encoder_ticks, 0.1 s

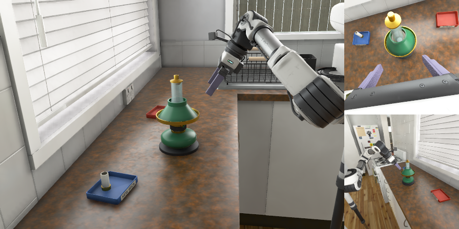R joints -71 105 49 132 81 96 114, 622 -1 222, 55 0 -84, 0 -100 0, 107. Torso joints 581. Base. Camera 573 1006 513, 16 -92 -36, -99 -16 -4
1242,3248,2602,3545,2969,3137,3341,107,581,0,0,2048

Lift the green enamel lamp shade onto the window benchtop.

1232,3229,2628,3586,3085,3084,3327,76,581,0,0,2048
